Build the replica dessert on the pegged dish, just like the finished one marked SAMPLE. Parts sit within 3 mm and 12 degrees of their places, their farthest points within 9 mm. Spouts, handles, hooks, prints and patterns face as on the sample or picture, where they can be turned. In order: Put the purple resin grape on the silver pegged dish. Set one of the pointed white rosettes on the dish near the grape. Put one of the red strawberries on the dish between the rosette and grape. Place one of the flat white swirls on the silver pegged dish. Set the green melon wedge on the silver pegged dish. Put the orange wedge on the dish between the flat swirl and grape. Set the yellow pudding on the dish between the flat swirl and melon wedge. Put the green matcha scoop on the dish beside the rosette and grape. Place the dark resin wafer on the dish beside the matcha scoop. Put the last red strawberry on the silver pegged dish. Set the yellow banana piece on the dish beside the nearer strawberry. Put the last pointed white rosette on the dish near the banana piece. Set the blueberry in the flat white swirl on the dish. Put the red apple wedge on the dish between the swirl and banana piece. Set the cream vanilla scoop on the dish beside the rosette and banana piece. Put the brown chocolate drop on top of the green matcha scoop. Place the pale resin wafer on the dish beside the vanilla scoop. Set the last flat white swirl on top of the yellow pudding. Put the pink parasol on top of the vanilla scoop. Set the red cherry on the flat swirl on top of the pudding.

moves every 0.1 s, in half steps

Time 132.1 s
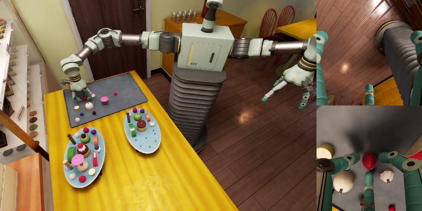C547 R387683432500600500555500583039t500473647i524513647m476514647e427609488 L640613376500600500403500474142t500582647i571459647m429459647e695573416

hold
R501500502
hold
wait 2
Rt500504500i496498500m504498500
Rt500505500i495498500
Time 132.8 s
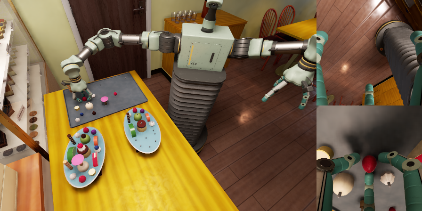C547 R387685432500600500555500583035t500475647i522512647m477513647e427609488 L640613376500600500403500474142t500582647i571459647m429459647e695573416

Rt500505500i495498500m505498500
Rt500505500i495497500m505498500
Rt500505500i495497500m505497500
Rt500505500i495497500m504497500
Rt500501499i498498499m502499499
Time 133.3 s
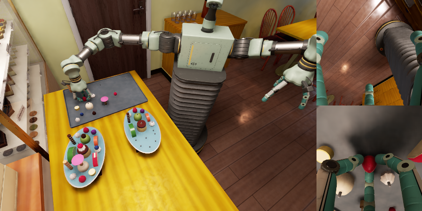C547 R387685432500600500555500583025t500480647i517510648m482511647e427609488 L640613376500600500403500474142t500582647i571459647m429459647e695573416

Rt500504498i494496497m506496497
Rt500507496i490494494m510494495
hold
R503492501m509495496
R504472501i491495496
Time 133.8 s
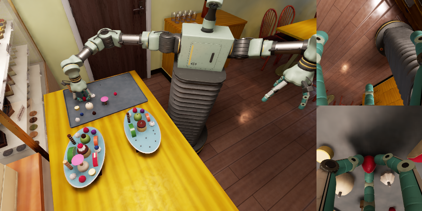C547 R387685432500600500555500583023t500481646i516509646m483510647e427609488 L640613376500600500403500474142t500582647i571459647m429459647e695573416

R509450497
R531432479
R556426458
R579430440
R590440429
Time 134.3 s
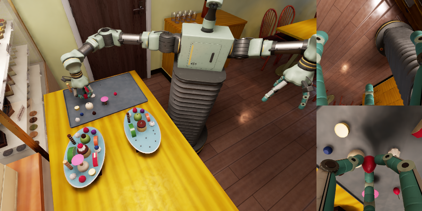C547 R397671424500600500555500583023t500481646i516509647m483510647e427608488 L640613376500600500403500474142t500582647i571459647m429459647e695573416

R595448426
R597452425
R597454425
R597454425
R597460425
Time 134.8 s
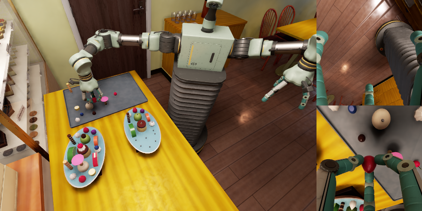C547 R418661407500600500555500583023t500481646i516509647m483510647e427606479 L640613376500600500403500474142t500582647i571459647m429459647e695573416

R599466424
R600474422e505482416 Le500500500
R602476421
R602476421
R603476423
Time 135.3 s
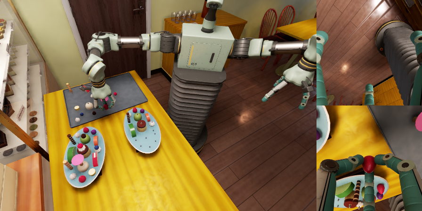C547 R440656389500600500555500583023t500481646i516509647m483510647e428602461 L640613376500600500403500474142t500582647i571459647m429459647e695573416

R601478424
R600478422
R600480422
R600482422
R602488421
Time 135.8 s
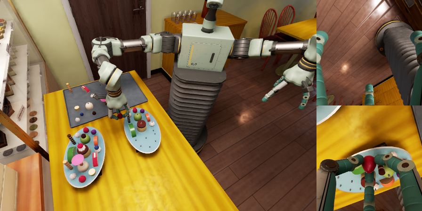C547 R462652372500600500555500583023t500481646i516509647m483510647e435599439 L640613375500600500403500474142t500582647i571459647m429459647e695573416

R602494421
R603500423
R600504422
R600506422
R598510423
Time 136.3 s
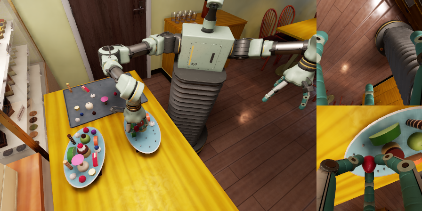C547 R485653354500600500555500583023t500481646i516509647m483510647e449599417 L641613375500600500403500474142t500582647i571459647m429459647e695573416

R596520428
R584534436
R557550457
R529556480
R507542496
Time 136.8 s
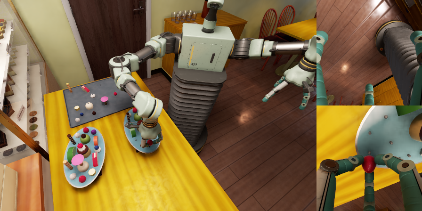C547 R499662343500600500555500583023t500481646i516509647m483510647e463604404 L641613375500600500403500474142t500582647i571459647m429459647e695573416

R499520503
Ri491496496m509494495
hold
hold
hold
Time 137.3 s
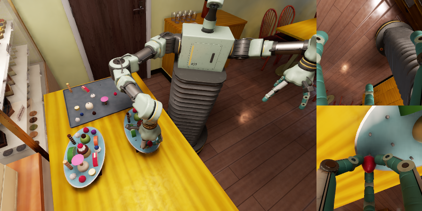C547 R499664343500600500555500583023t500481646i516509647m483510646e462606404 L641613376500600500403500474142t500582647i571459647m429459647e695573416

hold
R497498503
R495498504
hold
hold
hold
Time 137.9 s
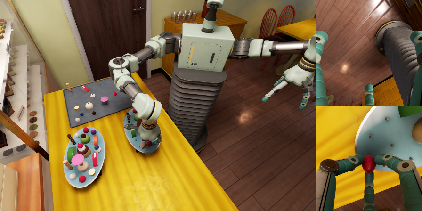C547 R498664343500600500555500583023t500481646i516509647m483510646e462606404 L641613376500600500403500474142t500582647i571459647m429459647e695573416

R501508504
R504518505
R504524505
R501522504
R499518503
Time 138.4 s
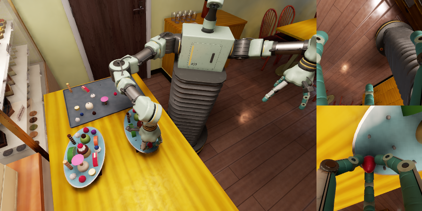C547 R499668343500600500555500583023t500481646i516509647m483510646e462608404 L641613375500600500403500474142t500582647i571459647m429459647e695573416

R499518503
R499518503
R499518503
R499516503
hold
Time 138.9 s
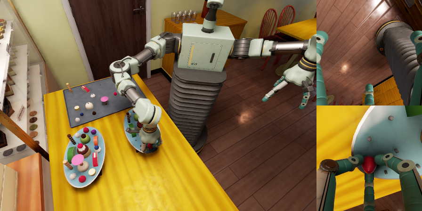C547 R499671343500600499555500583023t500481646i516509646m483510646e462610404 L641613376500600500403500474142t500582647i571459647m429459647e695573416

hold
R501502502t500505498i494496497m506496497
R501498502t500502499i498499499m502499499
R499496503t500499500i501500500m499500500
R499490503t500498500i501501500m498501500
R499470503t500497500i502502500m497501500
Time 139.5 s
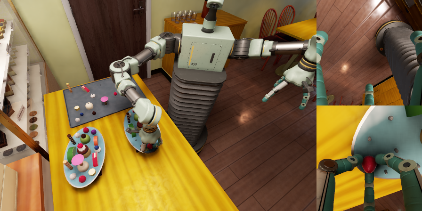C547 R499671343500600500555500583027t500479646i518510647m481511646e462610404 L641613375500600500403500474142t500582647i571459647m429459647e695573416

R496448506t500496500i503502500m497502500
R474430517497502499500t500495500i505503500m496502500
R448430534
R420450550500504500500m498501500
R400476561502504499500
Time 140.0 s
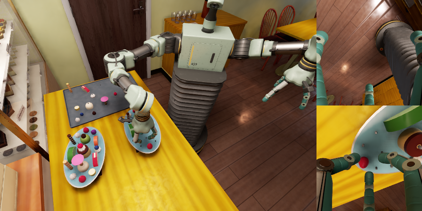C547 R489658349500600499557501582037t500474646i523513647m477513646e456602409 L641613376500600500403500474142t500582647i571459647m429459647e695573416

R390496567502506499500t500499501m499501501
R386502570500506500500i501500500
R388502569500506500500
R390504569
R390506569500504500500
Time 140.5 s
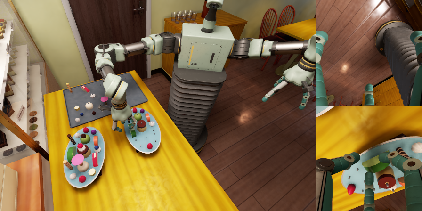C547 R464659363501600499560500580039t500473647i524514647m476514647e440602428 L641613376500600500403500474142t500582647i571459647m429459647e695573416

R390510569501504502500
R390512569501506502500
R390514569
R390516569502506499500
R392516568
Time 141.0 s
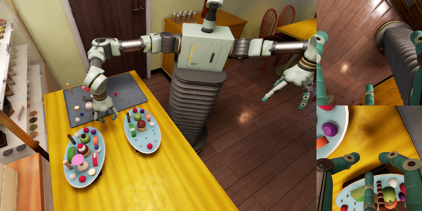C547 R440663378501600500563500578039t500473647i524514647m476514647e431604447 L640613376500600500403500474142t500582647i571459647m429459647e695573416

R392516568500506500500
R392516568
R392516568501506502500
R391518566
R391522566501504502500
